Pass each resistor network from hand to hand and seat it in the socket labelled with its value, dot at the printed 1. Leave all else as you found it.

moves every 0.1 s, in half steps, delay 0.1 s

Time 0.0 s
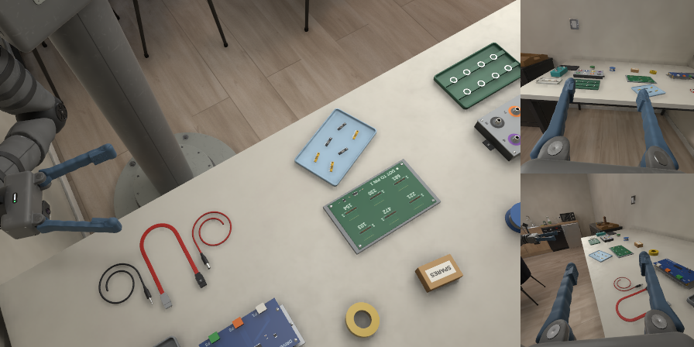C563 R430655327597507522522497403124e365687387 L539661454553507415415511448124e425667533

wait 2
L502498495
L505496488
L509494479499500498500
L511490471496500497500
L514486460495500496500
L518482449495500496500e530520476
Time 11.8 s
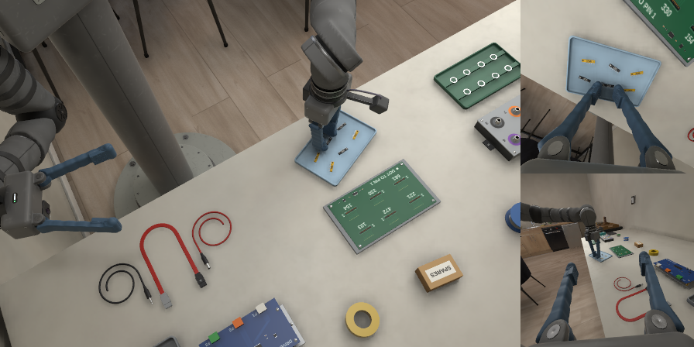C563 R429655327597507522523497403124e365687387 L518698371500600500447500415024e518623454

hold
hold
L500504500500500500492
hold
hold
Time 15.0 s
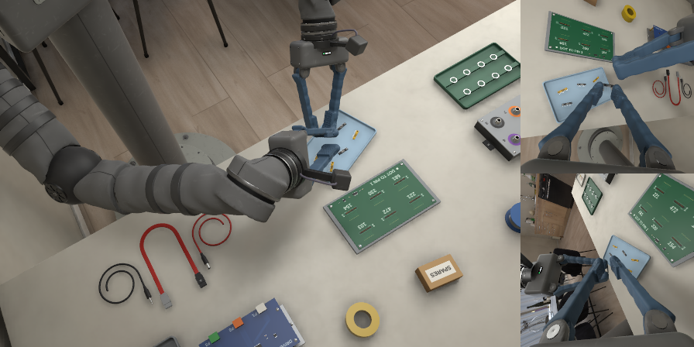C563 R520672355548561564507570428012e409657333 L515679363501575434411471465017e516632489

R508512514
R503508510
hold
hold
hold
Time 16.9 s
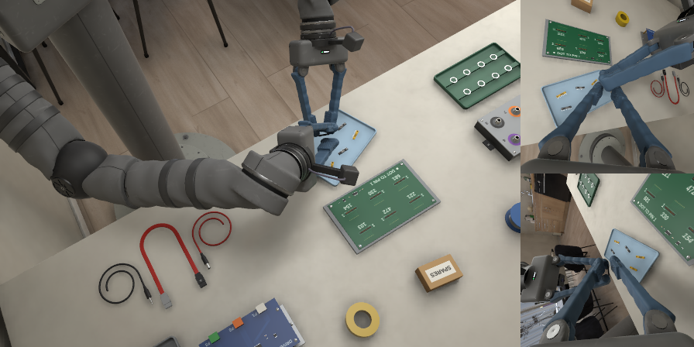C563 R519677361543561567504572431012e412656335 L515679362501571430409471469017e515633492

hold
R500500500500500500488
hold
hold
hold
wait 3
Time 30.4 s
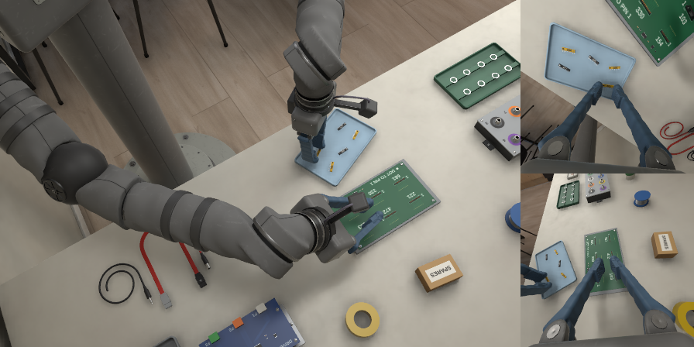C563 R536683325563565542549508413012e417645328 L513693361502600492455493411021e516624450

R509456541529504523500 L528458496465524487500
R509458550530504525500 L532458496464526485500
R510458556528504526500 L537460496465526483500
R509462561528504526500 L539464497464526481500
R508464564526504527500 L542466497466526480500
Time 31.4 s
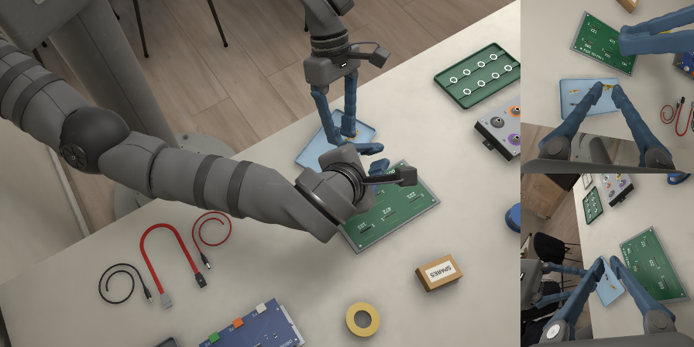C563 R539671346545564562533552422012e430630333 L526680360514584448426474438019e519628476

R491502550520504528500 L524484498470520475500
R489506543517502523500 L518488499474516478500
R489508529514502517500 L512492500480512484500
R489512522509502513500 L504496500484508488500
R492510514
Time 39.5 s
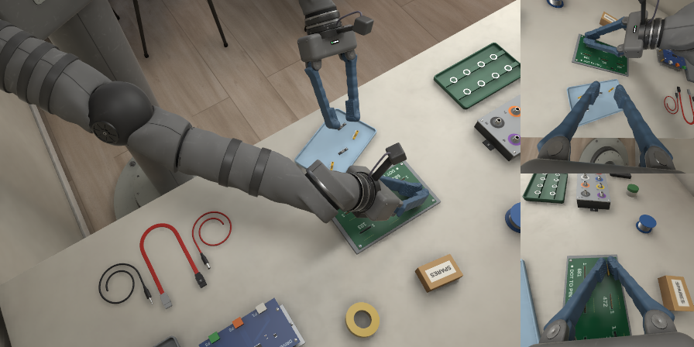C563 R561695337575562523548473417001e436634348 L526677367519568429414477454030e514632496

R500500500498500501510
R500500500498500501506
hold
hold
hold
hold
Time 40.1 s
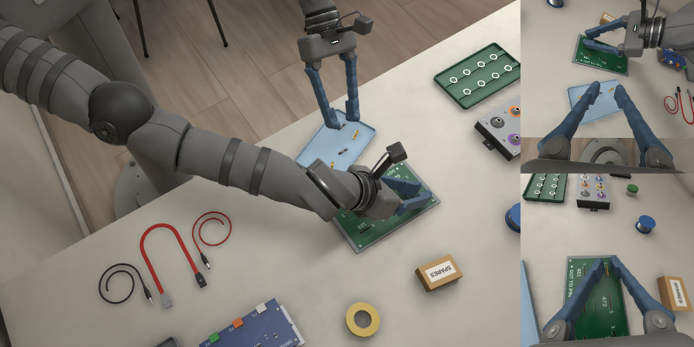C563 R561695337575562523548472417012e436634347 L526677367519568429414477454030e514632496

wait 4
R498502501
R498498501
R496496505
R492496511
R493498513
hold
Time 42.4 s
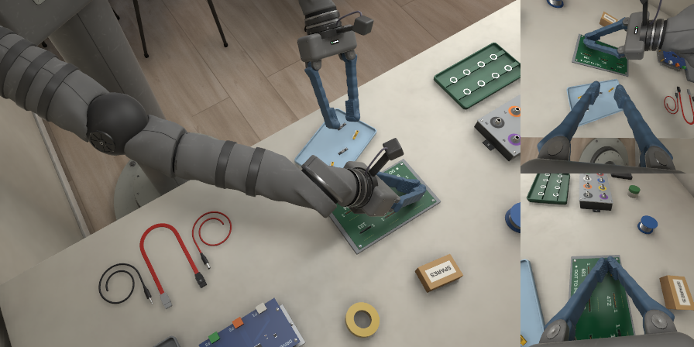C563 R560694338575562523548472417000e432639346 L526677367519568429414477454030e514632496

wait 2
R500510500
R501514502
R501518502
R499522503
R499524503
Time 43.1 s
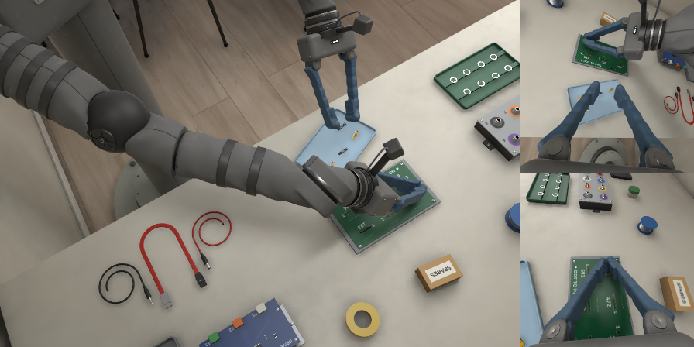C563 R561694338576561523548472417000e433638347 L526677367519568429414477454030e514632496

R499528503
hold
R496524502 L502502499
R494516501
R491508500
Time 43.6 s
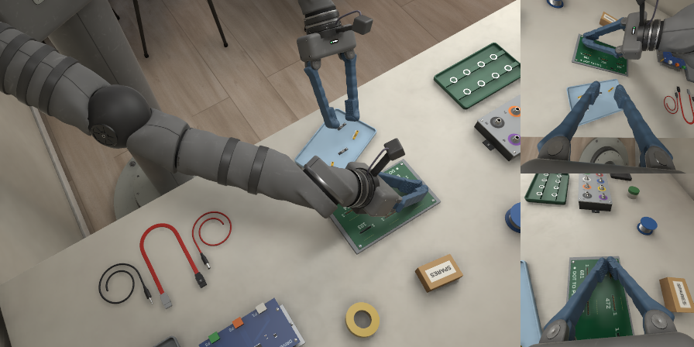C563 R561695338576561523548471417000e434637348 L526677367519568429414477454030e514632496

hold
R492506502
hold
hold
hold
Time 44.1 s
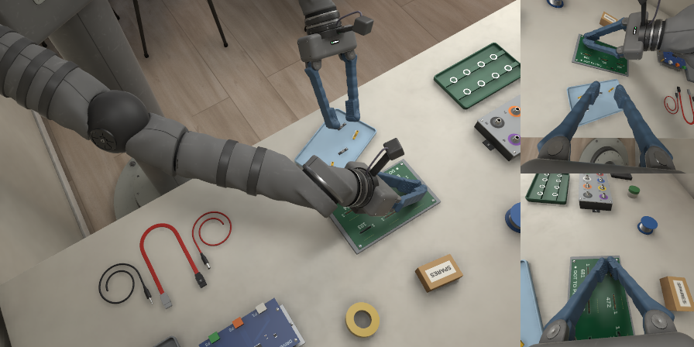C563 R561695338576561523548472417000e433638347 L526678367519568429414476454030e514632496

hold
R497500499
R496492500 L500500500500500500493
R494482497 L500500500503500501500
R493474495 L500502500507500501500
R491466491 L500506500515500503500
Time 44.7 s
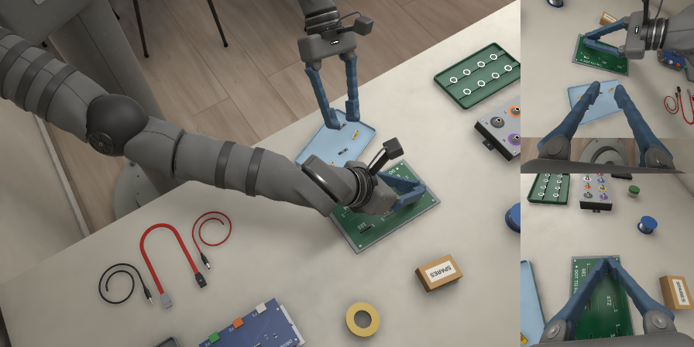C563 R560693338575562523548472417000e432640346 L526678367519569430414477454030e514632496

R485462490 L500512500524500507500
R480458484 L499520498534500508500
R475456480e471520473 L498526496541500512500
R473460476 L500534496546500513500
R472464474 L500538496549500514500
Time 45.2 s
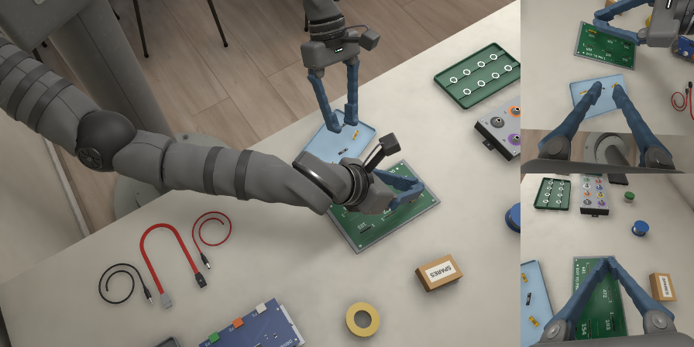C563 R556685335575562523548472417000e426644340 L526682366515583446416482449023e518628485

R472472474 L500542496552502515500
R472478474 L500544496552502515500
R474482478 L500544496551500513500
R478488480 L498542496551500513500
R483492486 L499536498545500512500
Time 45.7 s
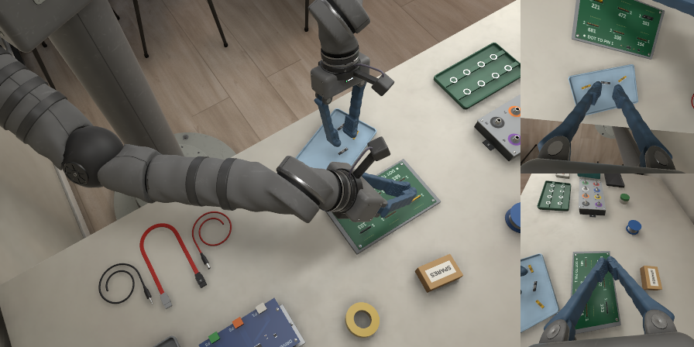C563 R551680330575562523548472417000e421646335 L526690365506597478417492445023e520622463

R488496491 L500530500540500510500
R492498493 L501522502530500509500
L498516501522500506500
L500510500514500504500
L498508501
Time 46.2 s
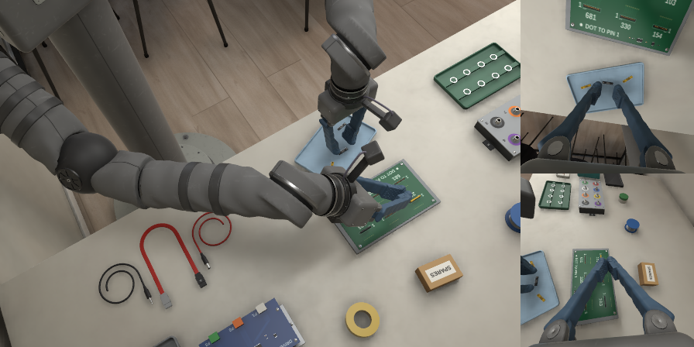C563 R549680329575562523548472417000e419647334 L526695365500600497417498444023e518618450

L500504500504500500500
hold
hold
hold
hold
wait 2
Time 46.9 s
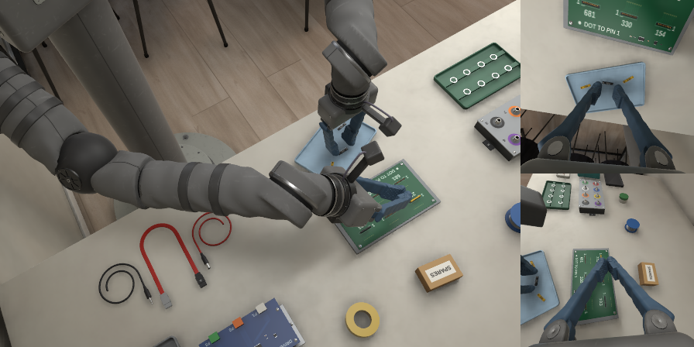C563 R549680329575562523548473417000e419647334 L526696365500600500417500444023e517618447

L500504500500498500500
L501508502
L501512502
L501514502
L500514500
L500514500
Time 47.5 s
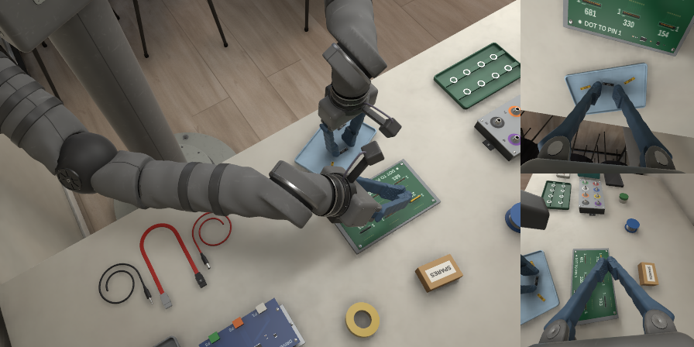C563 R549680329575562523548473417000e419647334 L526697366500600500417500444023e517619448

hold
L500506500
hold
L500504500499500498489
hold
hold
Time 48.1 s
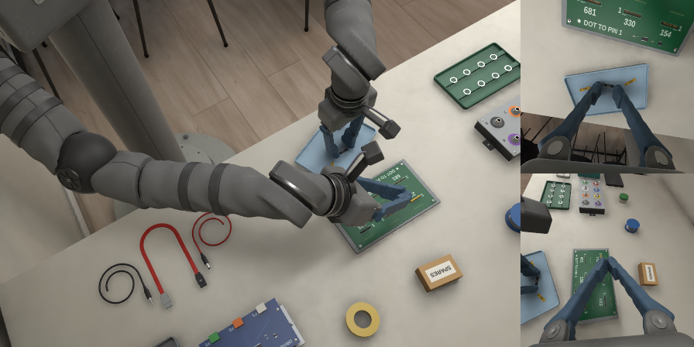C563 R549680329575562523548472417000e419647334 L526698366500600500417500444020e517620448

hold
hold
hold
L500504500501500502490
hold
hold
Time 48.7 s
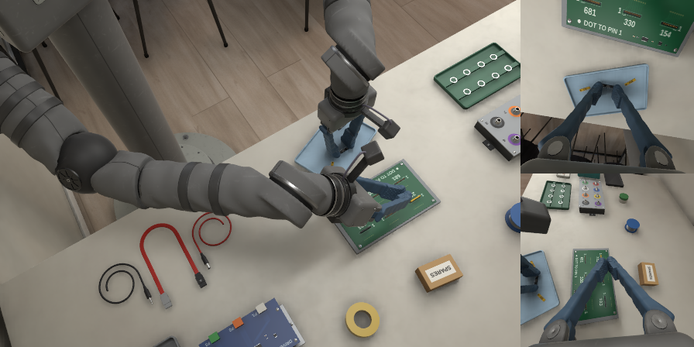C563 R549680329575562523548472417000e419647334 L526698366500600500417500444020e517620448

L500504500500500500500
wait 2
L500498500
R500500500500500500512 L500492500
R500498500503500501500 L499482498497500499500
R498496501506500503500 L501474497492502498500
R498492501515502506500 L504468491485504494500
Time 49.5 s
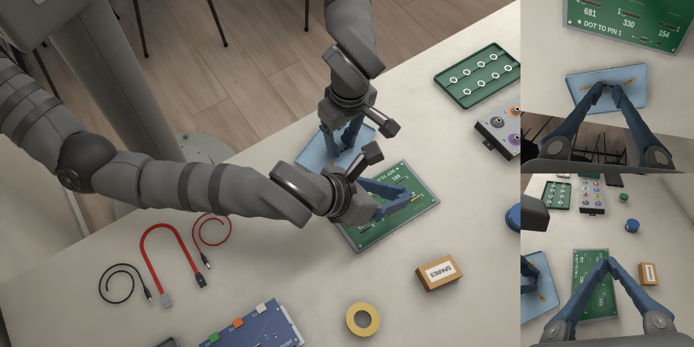C563 R549679329575562524548474416010e419647333 L526697365501600499417500444020e518619448

R498488501523504508500 L507464484477506492500
R496480502534508511500 L512458473469508490500
R495472503540508514500 L518452463461510487500
R493464504545510519500 L524448452457512485500
R493460504547508520500 L526448444454512482500
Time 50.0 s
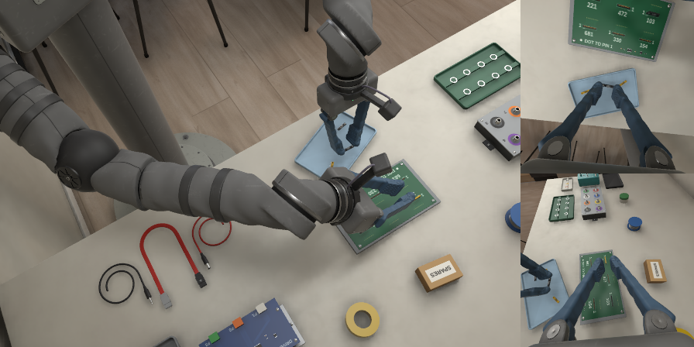C563 R548676329572561532546492412012e421643333 L528689361506598482414496448020e519619455

R491456505547508522500 L531448440454510482500
R490456508547508522500 L531452437454510479500
R488458511545508523500 L531454437454510479500
R485464515544508526500 L530458438453510478500
R485472518544508526500 L528464443453510478500
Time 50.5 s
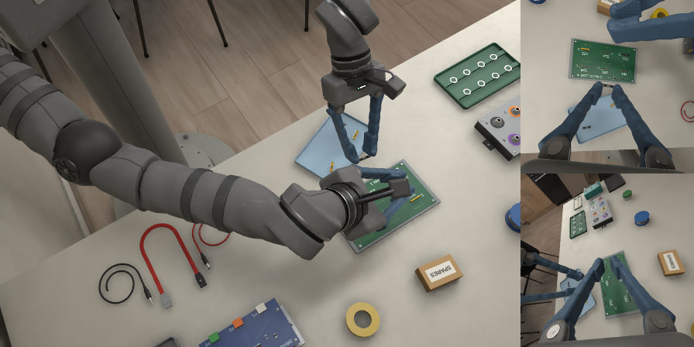C563 R546667331565558549538530413012e427633331 L535679348516585450410492458020e519624464

R484482520543508529500 L525468450455510477500
R485494522538506527500 L519474460459508479500
R487502521531504524500 L514480472464506481500
R489508517524504519500 L509488484472506486500
R492508514518502513500 L506492490480504488500
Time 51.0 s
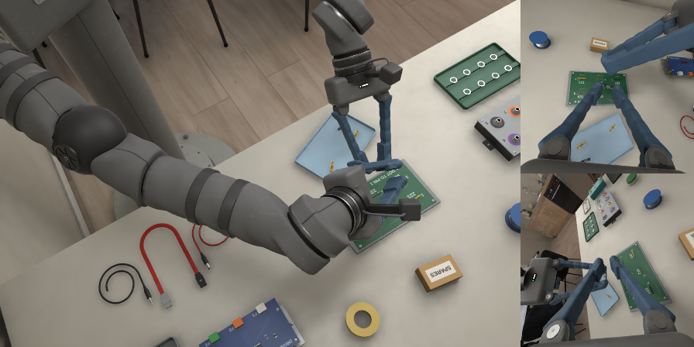C563 R543666335557555560527557422012e431625332 L538674340523566429407494464020e517632470

R494510510512502509500
R496508509 L501498497494500497500
hold
hold
L500502500
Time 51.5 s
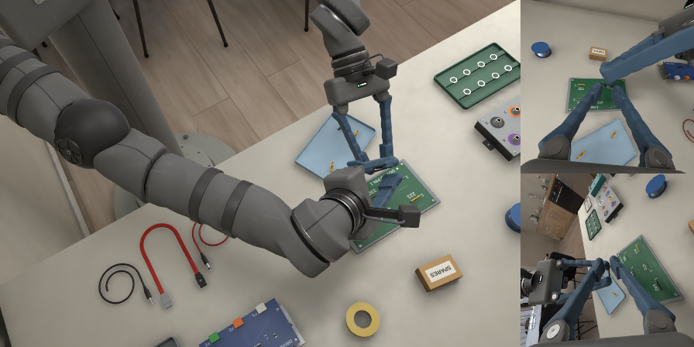C563 R543667336556554563524562425012e432624332 L539673340524562425406495466020e516634472

R500502500
hold
hold
hold
R499504503
R498508505
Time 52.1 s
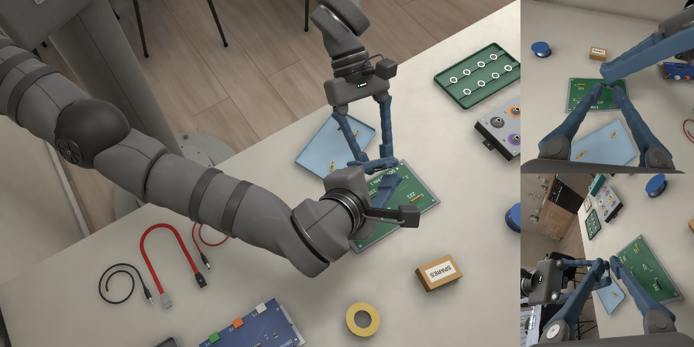C563 R543667336556554563524562425012e432624332 L539674340524562425406495466020e516634472

R496514509497500499500
R496514509
R494514510
R496512509500500500500
hold
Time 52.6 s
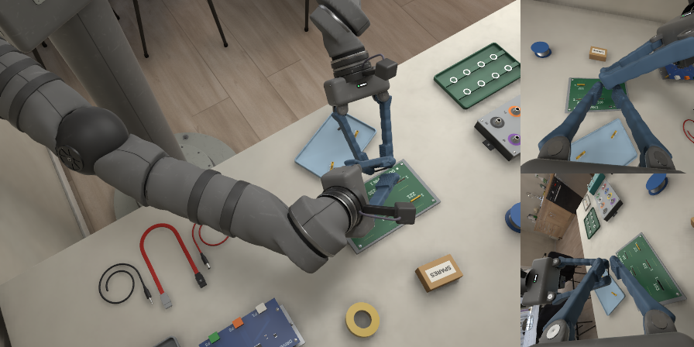C563 R542670338556555562524561424012e430629332 L539674340524562425406495466020e516634472

R498508505
hold
hold
hold
R500500500500500500488
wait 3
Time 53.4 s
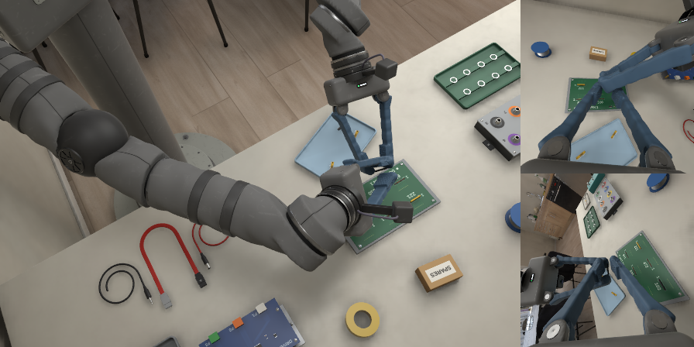C563 R542671339556555562524561425012e429630332 L539674340524562425406495466020e516634472

hold
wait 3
L500500500500500500510
hold
hold
hold
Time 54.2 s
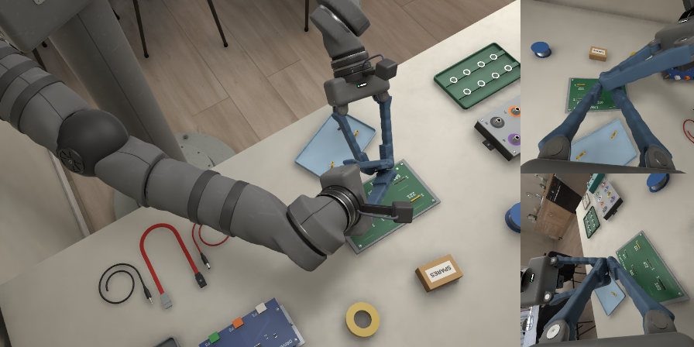C563 R542671339556555562524561425001e429630332 L539674339525562425406495466020e516634472

hold
hold
R500498500 L497500504
R503492496 L495500512
R503488494 L493502520501500502493
R506486490499500498500 L492504523504498503500
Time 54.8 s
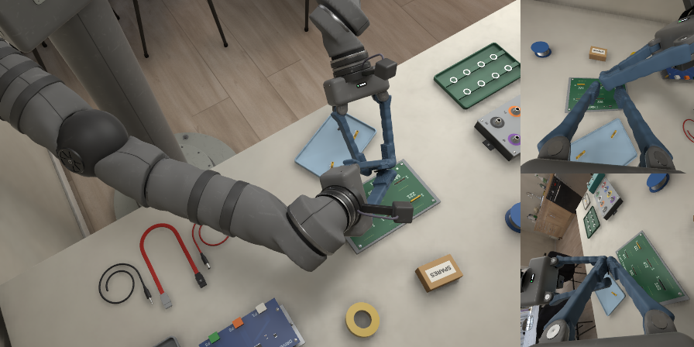C563 R542671339556555562524561425001e429630332 L538674340524562425406495466030e516635472

R507488492495498496500 L493506524507496508500
R508492493492498493500 L491506525511494512500
R511496496485496490500 L492508532518488520500
R514500497482494487500e500510509 L490512540523484526500
R517506502478494485500 L491516546527482528500
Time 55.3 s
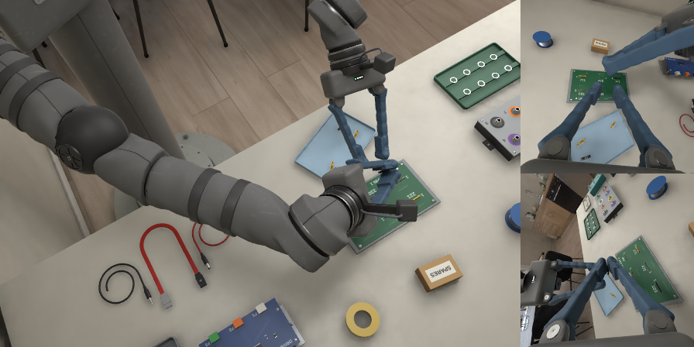C563 R543669337557556560528556422001e430628332 L537675346523568430408491461023e517632474

R520514507475494484500 L490518551530480529500
R522522511475494484500 L491520553530478529500
R524528514475494484500 L490522556532476528500
R525532516476494486500 L491526558532476528500
R525538520476492486500 L492528557532474526500
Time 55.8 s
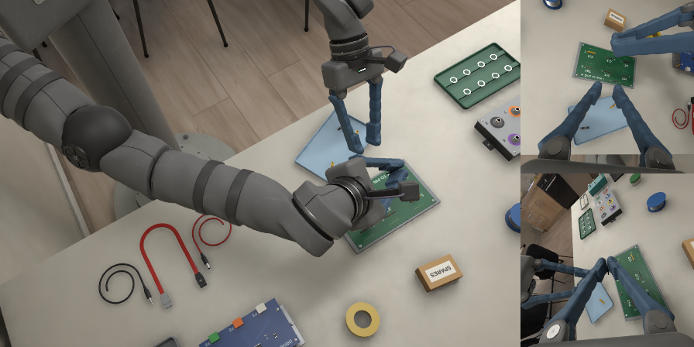C563 R547672339561559554536540416001e431631336 L535679356517584448418483446023e519627473

R526542522474492487500 L492530555534474525500
R524546523474492487500 L492532552533474523500
R523548521474492487500 L493532550533474523500
R522550522474492487500 L494534547534474520500
R520552519474492487500 L495536544536472519500
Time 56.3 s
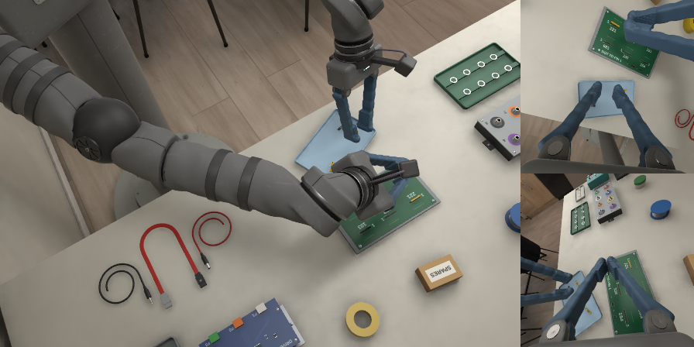C563 R552679343563561548543523413001e432633340 L534684365510594468430484430023e520623470

R517554518473492488500 L496538539535472517500
R513550516475494488500 L495538532534472516500
R510544510478494489500 L497534524530476513500
R508534507482494492500 L497528515525480509500
R505528504485496494500 L499522510520484507500
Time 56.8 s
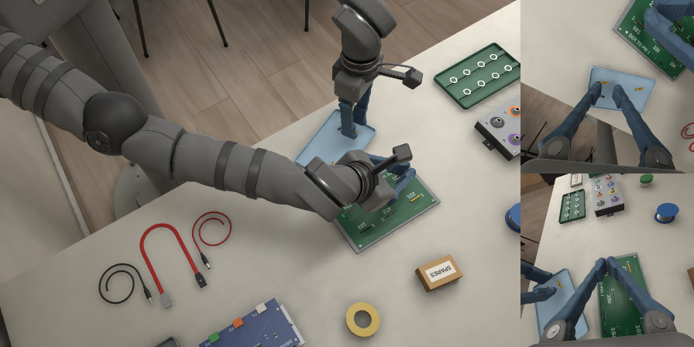C563 R555690346566564540550503413001e433636345 L533692373502600493447495415023e520621459

R502520504 L498516505
R500516500 L499514503
R500510500 L499510503503498501500
hold
hold
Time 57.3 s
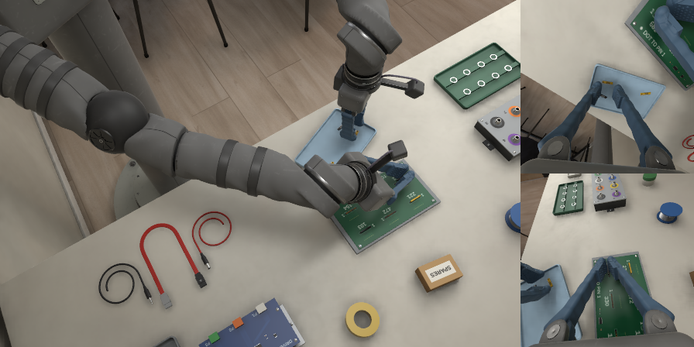C563 R555694346567564538551498414001e433637346 L533695374500600500452500412023e519621456

hold
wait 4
R500504500
R499506498
R499506498499500498500
R499506498
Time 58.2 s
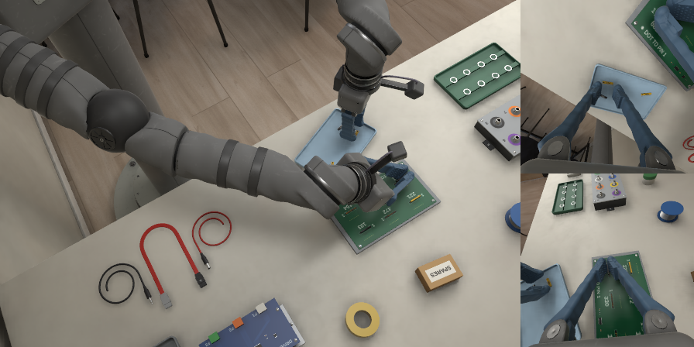C563 R555694346567564538551498414001e434637346 L533695374500600500452500412023e519621456

hold
R500502500
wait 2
R500500500500500500510
R500500500500500500506
hold
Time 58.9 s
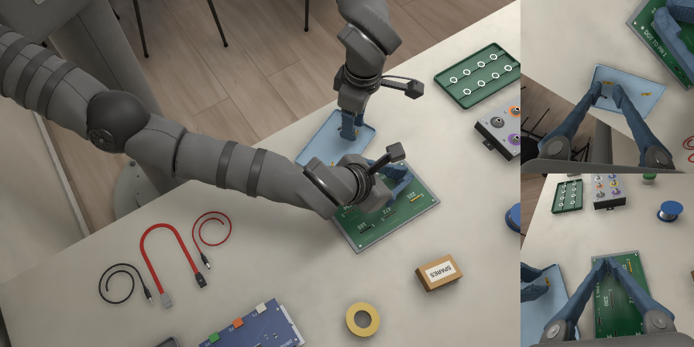C563 R555695346567564537551497414001e433637346 L533695374500600500452500412023e519621456

hold
hold
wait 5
R500494500
R501488502
R497488506
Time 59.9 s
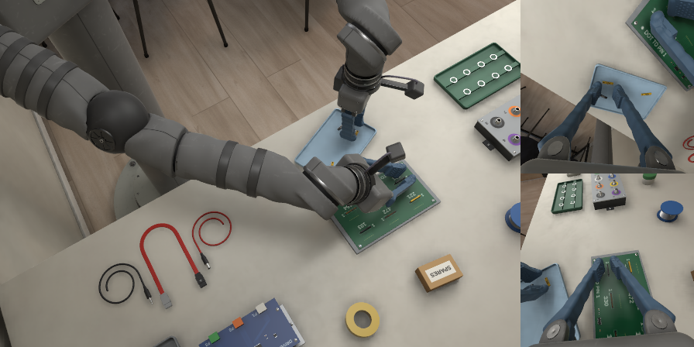C563 R555694346567564537551497414012e433638346 L533695374500600500452500412023e519621456

R495492512
R495496512
hold
hold
R498500501500498500488
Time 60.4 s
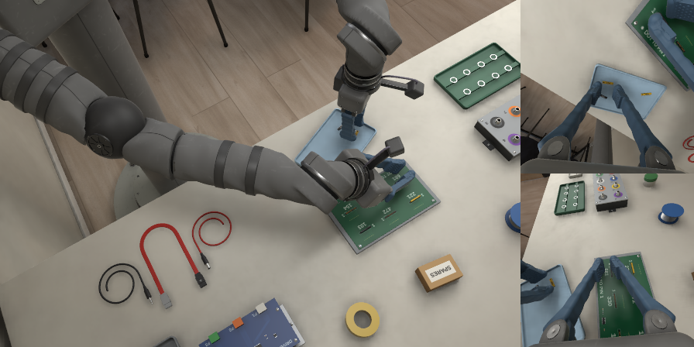C563 R555693348567564537551497414012e431640345 L533695374500600500452500412023e519621456

hold
hold
hold
hold
hold
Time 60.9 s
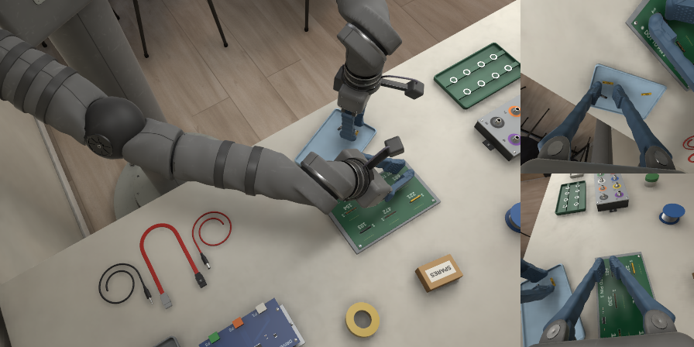C563 R555693348567564538551497414000e431640345 L533695374500600500452500412023e519621456

hold
R500502500
hold
R500506500
R500506500
hold
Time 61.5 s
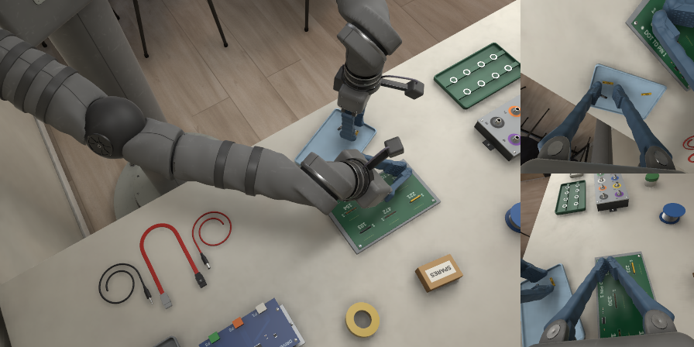C563 R555694348567564538551497414000e431640345 L533695374500600500452500412023e519621456

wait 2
R501506502
R501510502
R501514502
R502516504 L502502499
R502520504
R502522504501502502500
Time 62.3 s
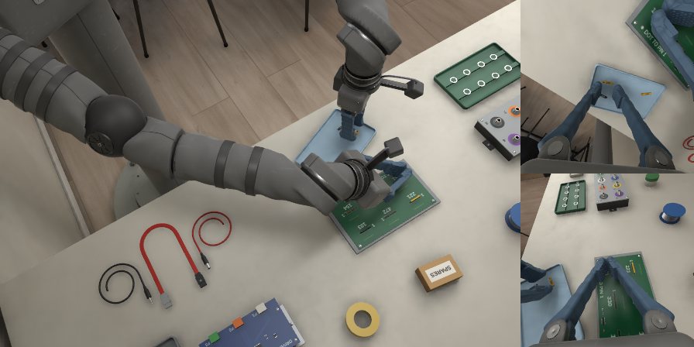C563 R555694348567564538551496414000e432639346 L532695374500600500452500412023e519621456

hold
R499520503
R498512501
R496504500
R496502500
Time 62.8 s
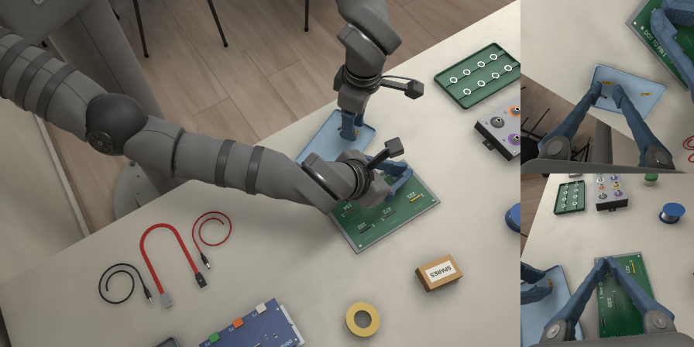C563 R555694348567564537551497414000e432639346 L533695374500600500452500412023e519621456

L500500500
R498502501
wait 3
R500496500
R500488500
R500480500 L500504500500498500500
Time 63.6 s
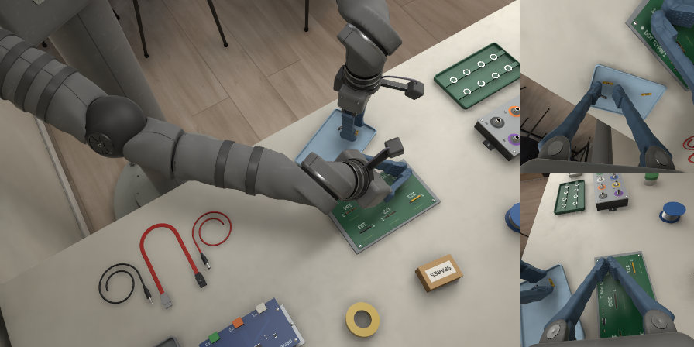C563 R555694348567564537551497414000e431640345 L533696374500600500452500412023e519621456

R500474500 L500508500
R499474498 L500512500
R499476498e496502497 L500514500
R500480500 L500514500
R501484502 L500514500
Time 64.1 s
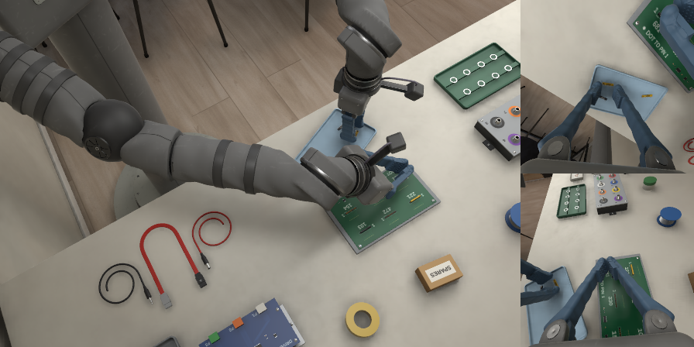C563 R555690348567564537551497414000e430640344 L533697374500600500453500412023e519622456

R501488502
R500492500 L500506500
L500504500
hold
hold
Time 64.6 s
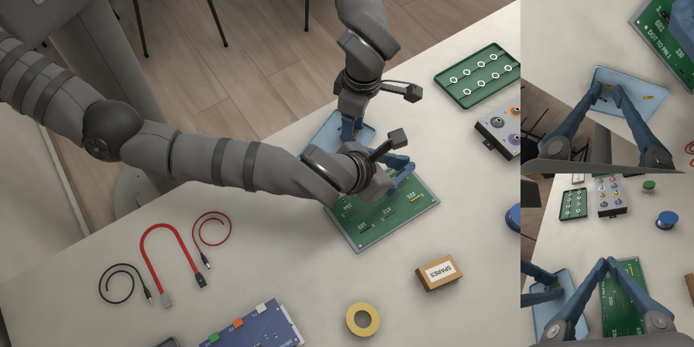C563 R555687348567564537551497414000e430641344 L533698374500600500453500412023e518623456

R500500500 L500504500500500500490
hold
hold
hold
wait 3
L498504501500500500490
